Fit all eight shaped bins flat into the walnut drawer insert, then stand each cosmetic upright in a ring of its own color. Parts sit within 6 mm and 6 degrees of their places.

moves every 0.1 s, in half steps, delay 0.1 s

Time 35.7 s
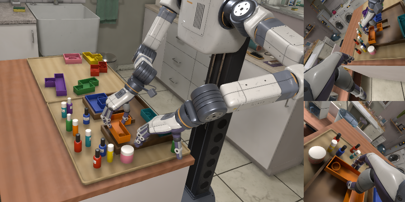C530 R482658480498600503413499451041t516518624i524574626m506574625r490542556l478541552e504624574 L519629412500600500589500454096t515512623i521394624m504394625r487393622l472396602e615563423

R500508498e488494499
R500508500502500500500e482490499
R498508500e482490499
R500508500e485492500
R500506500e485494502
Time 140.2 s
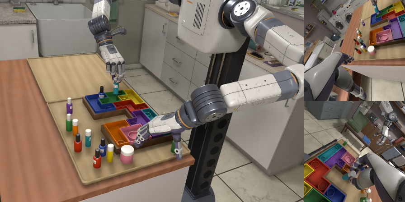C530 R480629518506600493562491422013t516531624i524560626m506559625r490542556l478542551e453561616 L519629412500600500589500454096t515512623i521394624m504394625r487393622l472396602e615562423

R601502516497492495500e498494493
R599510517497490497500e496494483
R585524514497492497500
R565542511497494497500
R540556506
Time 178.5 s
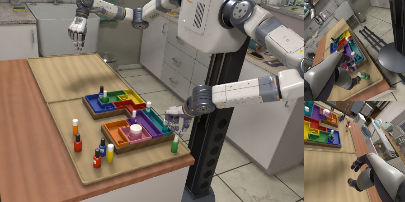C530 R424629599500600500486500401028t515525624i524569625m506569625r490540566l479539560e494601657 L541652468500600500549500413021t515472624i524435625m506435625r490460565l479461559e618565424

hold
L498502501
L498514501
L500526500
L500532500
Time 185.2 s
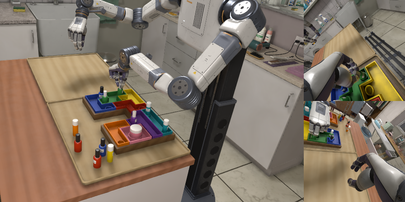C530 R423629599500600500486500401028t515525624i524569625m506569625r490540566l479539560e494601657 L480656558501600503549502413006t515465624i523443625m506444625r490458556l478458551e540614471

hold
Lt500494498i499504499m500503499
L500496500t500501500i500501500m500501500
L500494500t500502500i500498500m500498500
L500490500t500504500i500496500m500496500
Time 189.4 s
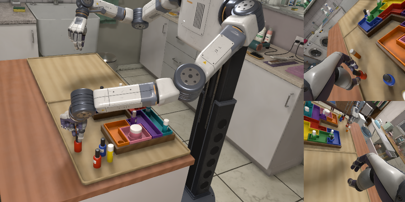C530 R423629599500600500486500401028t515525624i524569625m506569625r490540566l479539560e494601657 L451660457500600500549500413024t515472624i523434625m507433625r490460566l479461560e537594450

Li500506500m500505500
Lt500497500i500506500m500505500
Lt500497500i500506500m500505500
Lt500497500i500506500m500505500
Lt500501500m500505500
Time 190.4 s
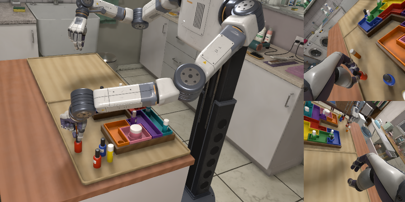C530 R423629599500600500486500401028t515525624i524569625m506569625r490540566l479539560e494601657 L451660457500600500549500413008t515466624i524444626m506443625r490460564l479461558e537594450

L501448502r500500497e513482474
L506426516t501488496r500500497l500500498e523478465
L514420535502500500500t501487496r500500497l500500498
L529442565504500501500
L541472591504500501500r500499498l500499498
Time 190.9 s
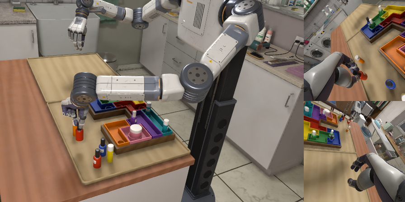C530 R423629599500600500486500401028t515525624i524569625m506569625r490540566l479539560e494601657 L452646461500600500549500413008t515466624i523444625m506443625r491460560l479461555e542590443

L545492605506500501500
L544498608506500501500
L545502607506500501500r499499498l500499498e528520497
L545500607505500503500
L546500603505500503500
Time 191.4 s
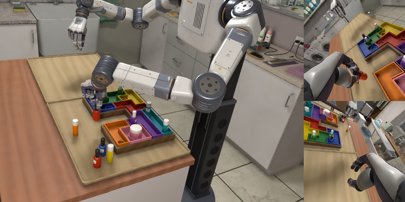C530 R423629599500600500486500401028t515525624i524569625m506569625r490540566l479539560e494601657 L464642488498600504549504413008t515466624i523444625m506443625r490459558l479460552e552596440

L545500605506500501500r500498499l500499499
L544500604506500501500
L544502604506502501500
L542510595506502501500
L536518584
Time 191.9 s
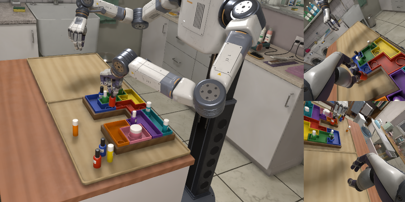C530 R423629599500600500486500401028t515525624i524569625m506569625r490540566l479539560e494601657 L476643516496600508549509413008t515466624i523444625m506443625r490457556l478458551e555603444

L524536558504500501500
L511544530
L504532507
hold
hold
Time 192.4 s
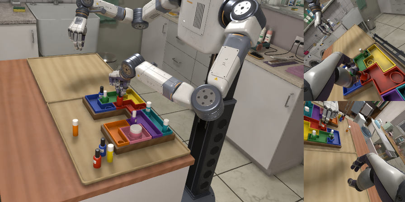C530 R423629599500600500486500401028t515525624i524569625m506569625r490540566l479539560e494601657 L482651529495599511548512413008t515466624i523444625m506443625r490457556l478458551e556609450

hold
L500508502501500502500
L500516502503498505500
L500514500
L500508498
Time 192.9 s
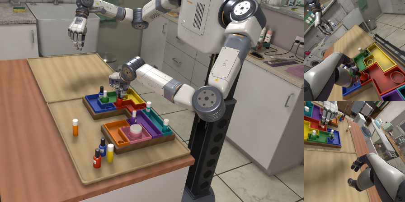C530 R423629599500600500486500401028t515525624i524569625m506569625r490540566l479539560e494601657 L482653529493599512549514414008t515466624i523444625m506443625r490457556l478458551e557610450

L500504498
L500506500499500498500
L496510509487500493500
L492514516478500488500
L493512513484500492500
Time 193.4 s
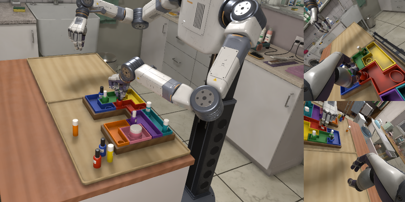C530 R424629599500600500486500401028t515525624i524569625m506569625r490540566l479539560e494601657 L481655530496600506549507413008t515466624i523444625m506443625r490457556l478458551e556610451

L497508505
hold
hold
L500500498
hold
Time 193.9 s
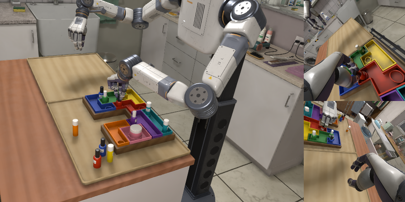C530 R424629599500600500486500401028t515525624i524569625m506569625r490540566l479539560e494601657 L481657531499600501549502413008t515466624i523444625m506443625r490457556l478458551e552610454

hold
hold
Lt500493498i499504499m500503499
L500498500t500499500i500501500m500501500
L500494500t500502500i500498500m500498500
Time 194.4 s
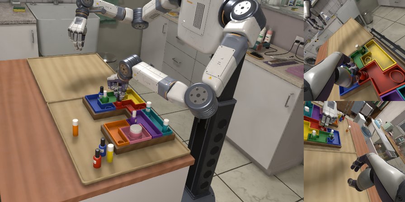C530 R423629599500600500486500401028t515525624i524569625m506569625r490540566l479539560e494601657 L481657531499600501549502413008t515466624i524443626m506443625r490457556l478458551e552610454

L500490500t500504500i500496500m500496500
L500474500t500507499i500490499m500491499r500501502l500501501
L500456494500502500500t500507500r500503503l501502505
L497452464500512500500t500503500i500494500m500495500r500502506l500501504
L493460430498522500500i500499500r500501504l501502504
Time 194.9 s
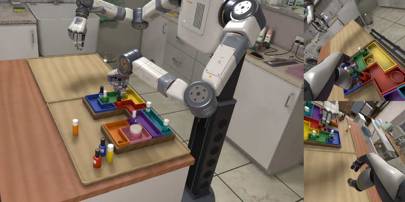C530 R423629599500600500486500401028t515525624i524569625m506569625r490540566l479539560e494601657 L481650530499600501548502412025t515474624i524434625m507434625r490459558l478460553e551608452

L489476404499528498500r500500503l500501504
L489490396500530498500t500499500r500500502l501501504
L490496394500530500500r500500502
L490498394500532500500r500500502
L490500394498532500500r500500502l500500501
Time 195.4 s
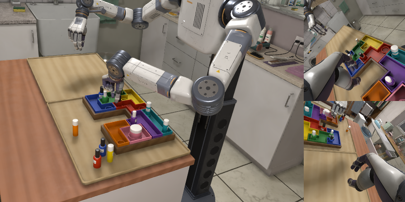C530 R423629599500600500486500401028t515525624i524569625m506569625r490540566l479539560e494601657 L478645504499600501523501403024t515473624i524434625m507433625r490460563l479461559e552599442

L490500394498532500500r500500502
L490500394498532500500r500500502
L490500394498532500500
L489502396498532500500
L488504400498530500500
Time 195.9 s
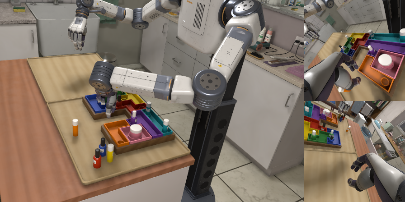C530 R423629599500600500486500401028t515525624i524569625m506569625r490540566l479539560e494601657 L476645475500600500494500400024t515473624i524434625m507433625r490460566l478461559e550592438

L489510406498528500500
L492520417498526500500
L495534445498516500500
L498542475498508500500
L500530492
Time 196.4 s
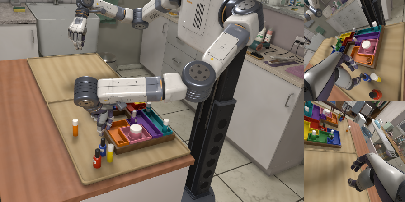C530 R423629599500600500486500401028t515525624i524569625m506569625r490540566l479539560e494601657 L474649455500600500474500403024t515473624i524434625m507433625r490460566l479461559e542588441

hold
hold
L500500500
L500504500
L498514500
L498526500
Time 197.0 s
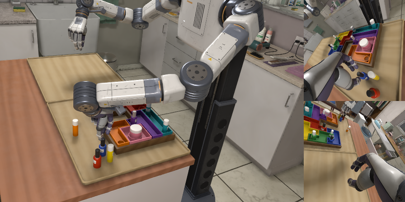C530 R423629599500600500486500401028t515525624i524569625m506569625r490540566l479539560e494601657 L474653454500600500473500404024t515473624i524434625m507433625r490460566l479461559e540589443

L500532502e491504510
L500530502
L500518500
hold
hold
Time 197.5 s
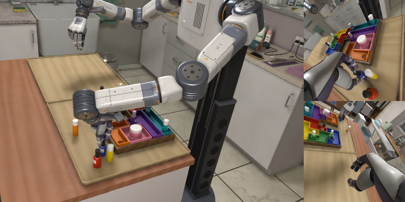C530 R423629599500600500486500401028t515525624i524569625m506569625r490540566l479539560e494601657 L473660454500600500473500404024t515473624i524434625m507433625r490460566l479461559e539590446

hold
Lt500496500i500504500m500505500
hold
Lt500496500i500504500m500505500
Lt500496500i500504500m500505500
Li500504500m500505500
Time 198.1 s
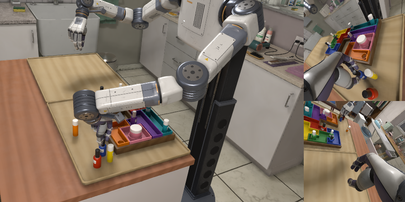C530 R423629599500600500486500401028t515525624i524569625m506569625r490540566l479539560e494601657 L473660454500600500473500404016t515469624i524438625m507438625r490460566l479461559e539590445

Lt500497500i500504500m500505500
Lt500501500i500504500m500501500
Li500504500
Li500505500
Lt500495499i500501500m500503499
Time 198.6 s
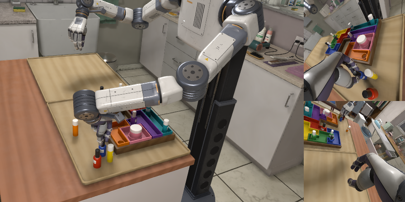C530 R423629599500600500486500401028t515525624i524569625m506569625r490540566l479539560e494601657 L473660454500600500473500404011t515469624i524443625m507442626r490460566l479461559e539590445

Lt501489498i499502499m499505498r500500498l500500498
Lr500500497l501500497
L500488500t501490497i499503498m500505498
L500468500i499505498r500500497l501499497
L499442504r500500497
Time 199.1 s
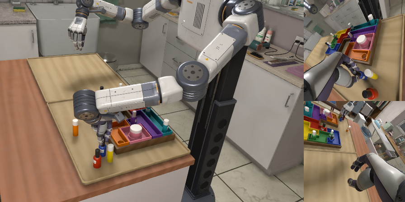C530 R423629599500600500486500401028t515525624i524569625m506569625r490540566l479539560e494601657 L474659454500600499473500404008t515466624i524443626m506443625r490460563l479461557e539590445

L498422514502500500500l501499498
L498426539t501490497m499506497r500500497l500500498
L496454573504500499500t501488497i499506498m499507497l500500498
L496480596505500497500t501487496r500499497l500500498e496508507
L494494606507500498500l500499498e490512514
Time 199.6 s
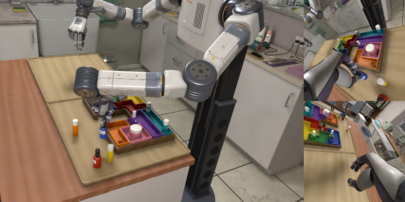C530 R424629599500600500486500401028t515525624i524569625m506569625r490540566l479539560e494601657 L473643463500600501473501404008t515466624i524443625m506443625r491460559l479460554e542587441

L494498606
L494500604506500500500r499499499
L496500604507500498500t500492498i499504499m500505498r499499499l500499499
L495500606507500498500
L494502604506500500500i499505498r500499499
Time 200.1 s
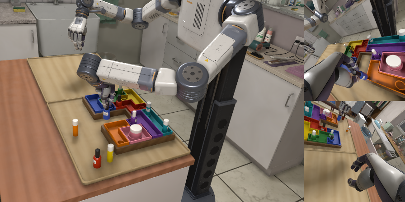C530 R423629599500600500486500401028t515525624i524569625m506569625r490540566l479539560e494601657 L472642488501600505473506404008t515466624i524443625m506443625r490459557l479459552e538592447

L495502602506500500500t500491497i499504498
L494506596504500499500e476512539
L496516590504500499500e477512540
L497528567504500499500
L498540539r500499500
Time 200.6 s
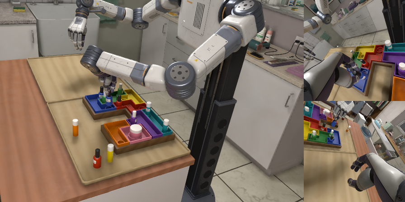C530 R423629599500600500486500401028t515525624i524569625m506569625r490540566l479539560e494601657 L470644518503599510473511404008t515466624i524443625m507443625r490458556l478458551e532596458

L498536514
hold
L500504498
hold
hold
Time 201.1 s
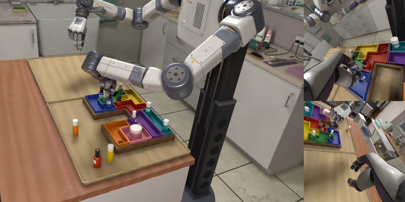C530 R423629599500600500486500401028t515525624i524569625m506569625r490540566l479539560e494601657 L470650523503599512473512405008t515466624i524443625m507443625r490457556l478458551e531599462

L501508502503498503500
L501516502507498506500
L500514500
L500508498501500502500
L499506498
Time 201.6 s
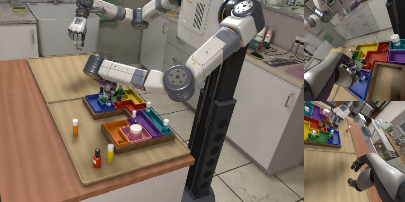C530 R423629599500600500486500401028t515525624i524569625m506569625r490540566l479539560e494601657 L470653524501599514473514405008t515466624i524443625m507443625r490457556l478458551e533601462

L500506500498500501500
L501508511487500503500
L506512518478500507500
L505512514482500506500
L501508504
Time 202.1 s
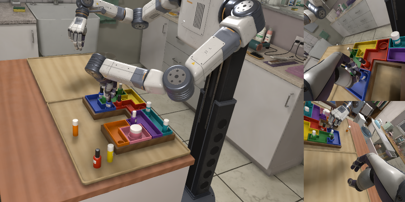C530 R423629599500600500486500401028t515525624i524569625m506569625r490540566l479539560e494601657 L470655525498600506473505404008t515466624i524443625m507443625r490457556l478458551e532601462

L500504500
hold
hold
hold
Lt500493498i499503499m499504498
L500498500t500498500i500501500m500501500
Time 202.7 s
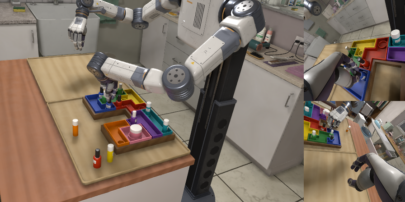C530 R423629599500600500486500401028t515525624i524569625m506569625r490540566l479539560e494601657 L470657525497600503473502404008t515466624i524443625m507443625r490457556l478458551e532601463

L500496500t500501500i500499500m500499500
L500490500t500503500i500497500m501497500
L500472498t500505500i500495500m500495500
L500454492t500509500i500489500m500488499r500502503l500502504
L504454460t500506500i500491500m500491500r500503504l500501503
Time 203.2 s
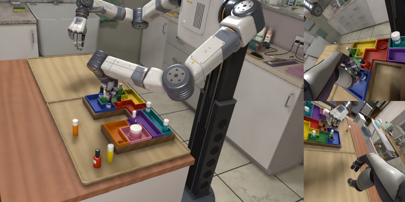C530 R423629599500600500486500401028t515525624i524569625m506569625r490540566l479539560e494601657 L471654525497600503473502404014t515470624i524440625m507440626r490457556l478458551e532600462

L511464426t500503500i500494500r500502506l501502506
L513478402499500498500m500499500e531476444
L515490392r500500503l500500503
L513498392r500500502l500500502
L515500394499500498500r500500502l500500502
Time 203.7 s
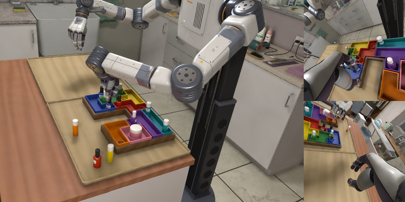C530 R423629599500600500486500401028t515525624i524569625m506569625r490540566l479539560e494601657 L473645506497600502473501404029t515475624i524432625m507431625r490460563l479461557e538595450

L515500394r500500502
L515500394r500500502
L515500394499500498500
L513500392e520476472
L512500396e515476475
